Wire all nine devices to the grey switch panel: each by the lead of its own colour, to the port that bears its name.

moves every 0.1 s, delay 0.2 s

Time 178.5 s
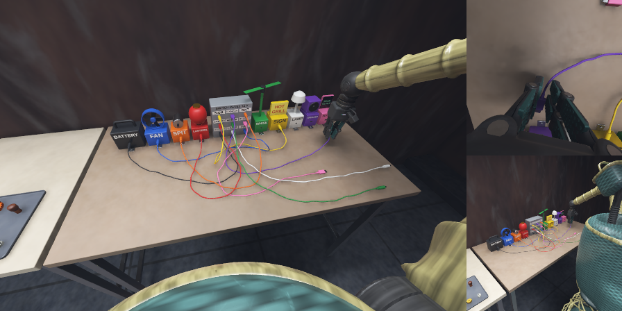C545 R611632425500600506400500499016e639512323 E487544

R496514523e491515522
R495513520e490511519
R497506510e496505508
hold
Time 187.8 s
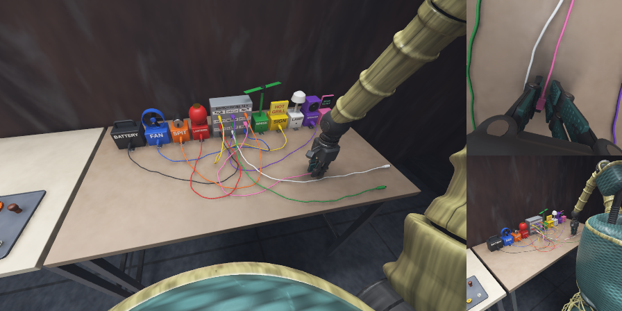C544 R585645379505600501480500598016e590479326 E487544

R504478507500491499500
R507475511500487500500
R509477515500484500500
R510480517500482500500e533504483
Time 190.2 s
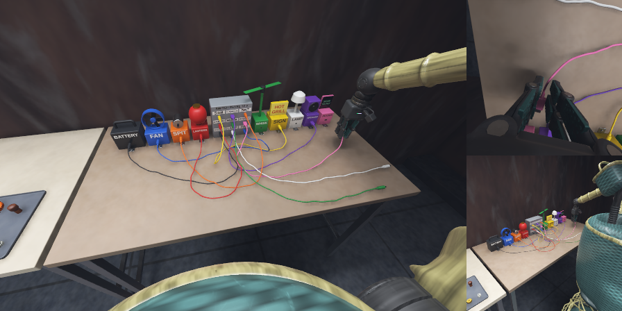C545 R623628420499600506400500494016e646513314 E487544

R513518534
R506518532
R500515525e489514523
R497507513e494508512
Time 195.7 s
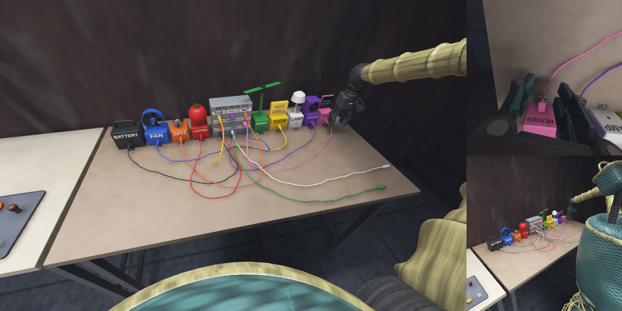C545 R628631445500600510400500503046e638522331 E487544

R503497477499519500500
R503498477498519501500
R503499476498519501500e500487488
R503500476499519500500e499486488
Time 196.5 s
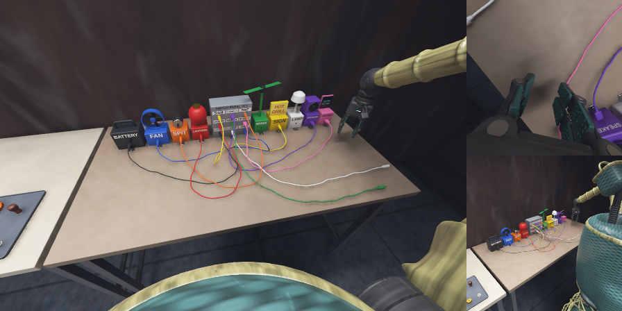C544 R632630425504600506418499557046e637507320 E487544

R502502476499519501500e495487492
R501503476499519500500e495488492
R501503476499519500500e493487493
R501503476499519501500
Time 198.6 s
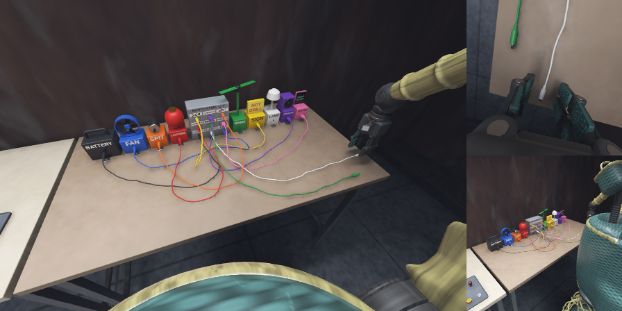C544 R634633401502600502468499595046e630494312 E487544

R500499498
hold
hold
hold
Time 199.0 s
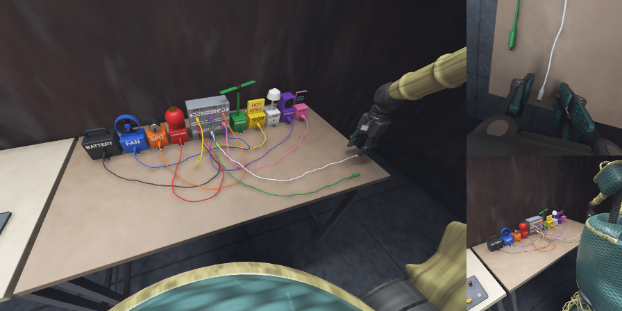C544 R634633401503600501468500595046e630493313 E487544

hold
hold
R501510501500501500478
R502520501
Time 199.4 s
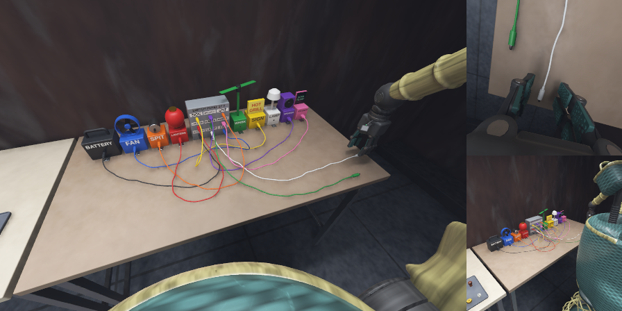C544 R634633401503600501468500595046e630493312 E487544

R502524501
R502521501
R501516500e503510508
R499510499e503507505
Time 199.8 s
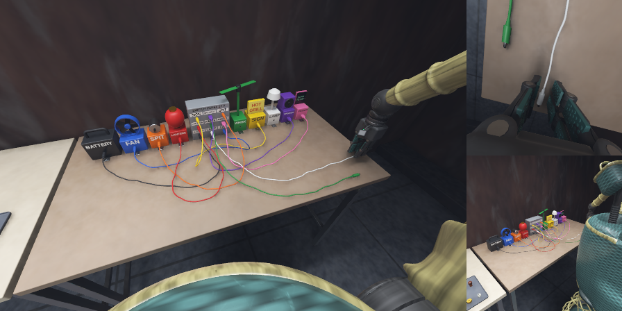C545 R635640401503600501469500595024e630497316 E487544

R499505499500501500500e501503503
Re500501501
hold
hold
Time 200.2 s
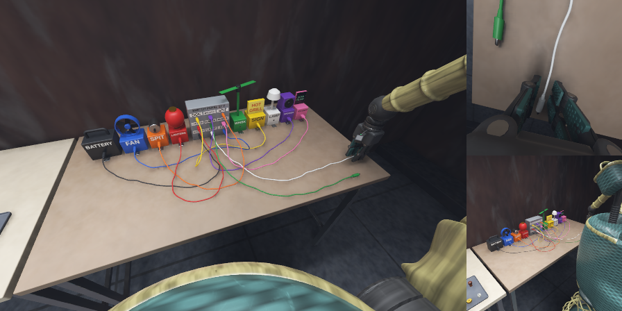C544 R635645401503600501469500595024e631500319 E487544

R499501499500500500490
R499501500500500500490
R499501500500500499490
R500501500500500499485
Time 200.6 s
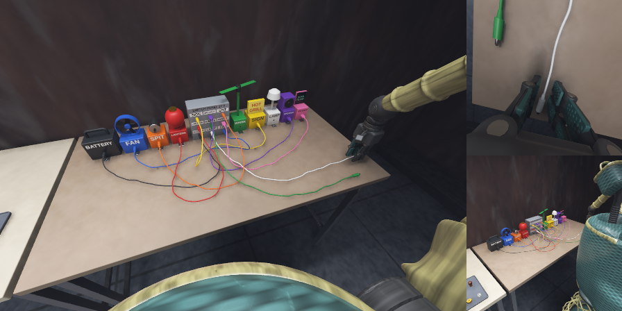C544 R635645401502600501469500595021e631500319 E487544

hold
hold
R499499500
R496489502500496500500
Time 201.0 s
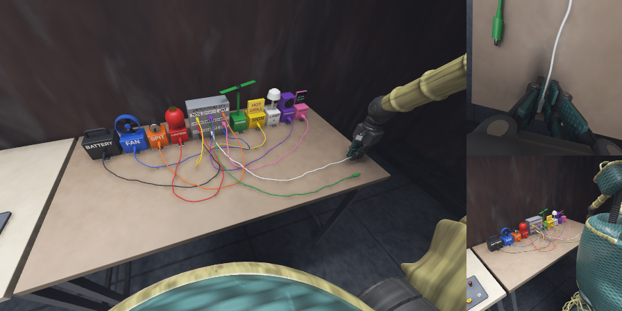C544 R635645402503600501469500595011e631500319 E487544

R492479505500491500500
R487474507500487500500
R483476510500483500500e505497491
R482480512500482500500
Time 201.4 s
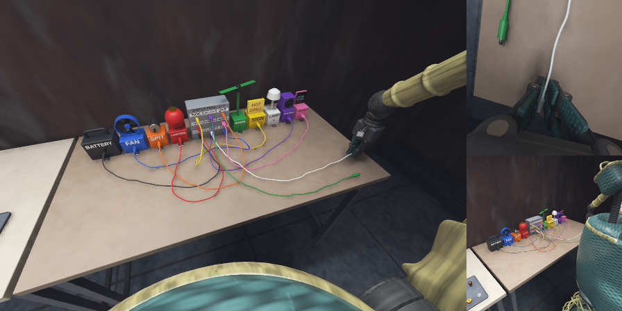C544 R633639403503600501461500592011e630498317 E487544

R482482513500482501500
R480482513500482500500
R478483514500482500500
R477486513500482500500e502504503
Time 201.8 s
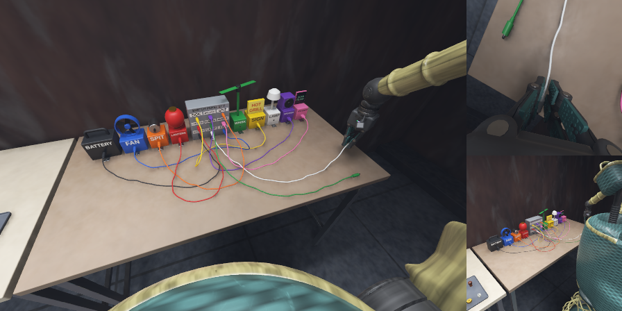C545 R625631408502600502438500578011e631497315 E487544

R476489513500482500500e503505503
R475492512500482501500
R473494511500482501500
R472496510501482500500
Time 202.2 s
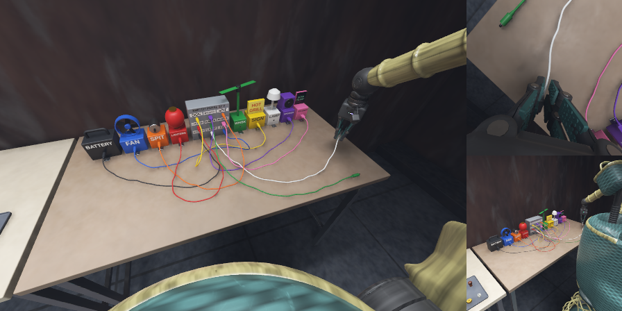C544 R615625414502600502419500558011e631498316 E487544

R472498509501482500500
R471500509500482500500e497507511
R471502509500482500500e498509512
R472503508500482501500
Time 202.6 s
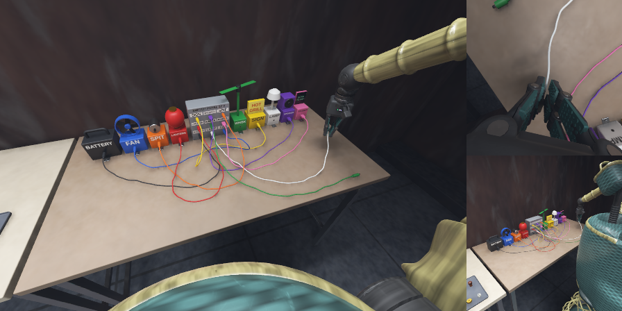C544 R603624419501600503406500534011e630499320 E487544

R472504507500483501500
R472505507500483500500
R472506508500482500500
R472506508500482500500
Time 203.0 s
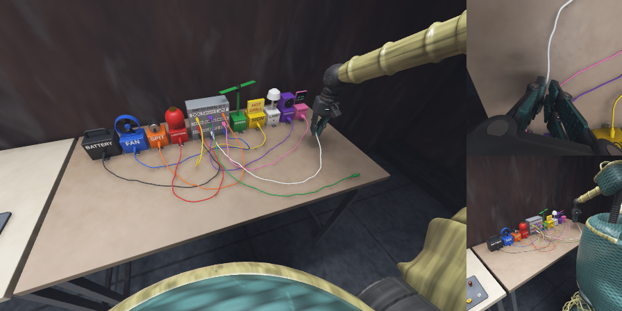C544 R591626422500600503400500507011e628503326 E487544

R473507509501482501500e495511514
R472508511501483501500e494513516
R472511513500486501500e489513520
R469515519500491500500e480512526
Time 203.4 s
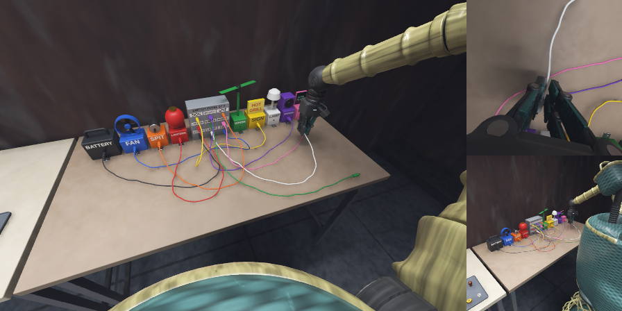C544 R579629427499600503402500480011e624506333 E487544

R469518525e474514529
R476519525
R486516521
R494508513
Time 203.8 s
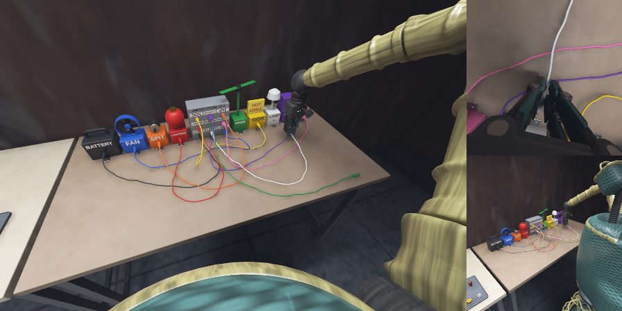C545 R567636436499600502405500469011e616512344 E487544

R498502504
R499499500
hold
R499499502
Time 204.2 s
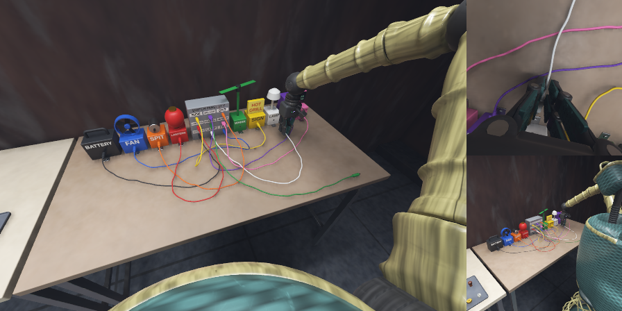C545 R564639440499600503405500469011e610516349 E487544

R493499514
R486499526
R486500527
R491500520501500500500e490511512
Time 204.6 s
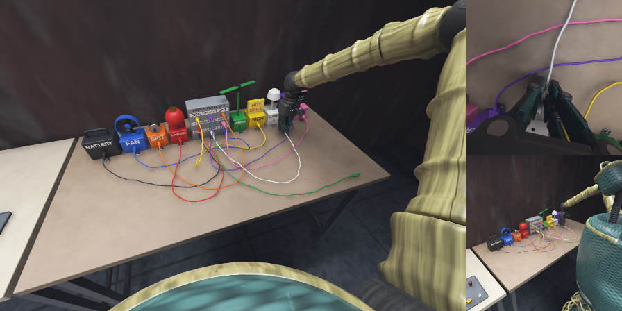C544 R562639445499600503405500470011e609517351 E487544

R496499513
R498499509
R496500507503500501500
R496500508505500501500
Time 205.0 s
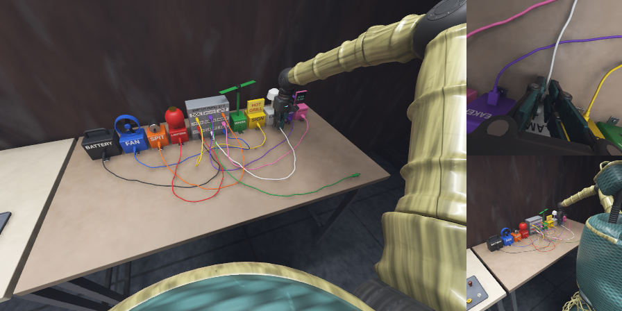C544 R559639453499600503405500470011e603521357 E487544

R496499509506499502500
R496499511505500502500
R496498511
hold
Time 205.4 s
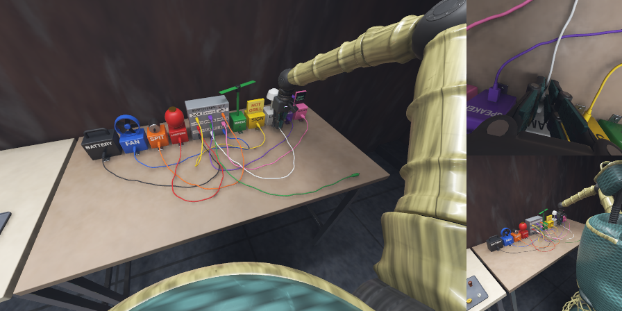C544 R558639455497600508405500469011e603521357 E487544

hold
hold
R498499501
R500499497
R500499496
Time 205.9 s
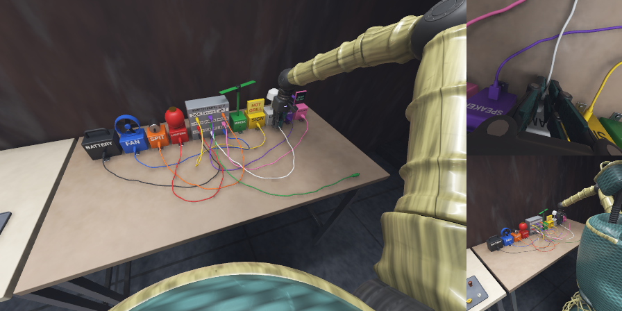C544 R558639456497600508405500470011e603522357 E487544

hold
hold
R499499499500500500500
hold
hold
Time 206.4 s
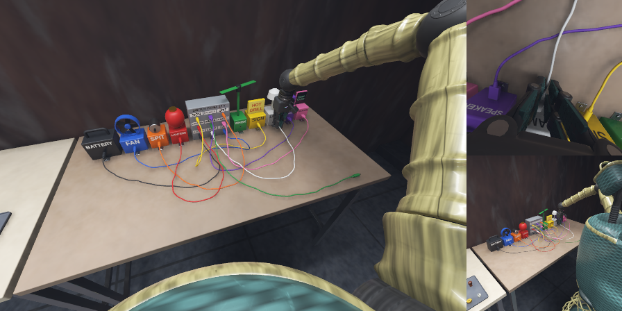C545 R558639455497599510405500470011e604520355 E487544

hold
R500499499
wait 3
R500499499500500500535
R500499498
